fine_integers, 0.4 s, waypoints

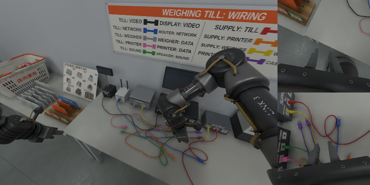R 404 -263 89, -7 -49 -87, -99 15 0, 25. L 408 424 150, 41 -7 -91, -17 -99 0, 30. Base. Head 0 42. Camera 134 0 679, 74 0 -67, 0 -100 0
40428,-26269,8865,17624,-20577,4719,2486,40821,42405,15019,30237,-2610,6647,2984,0,0,0,-2,7372

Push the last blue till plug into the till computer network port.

33531,-30874,6795,15347,-22024,4079,2486,40823,42409,15004,30247,-2607,6645,2983,1,0,-3,-7,7372
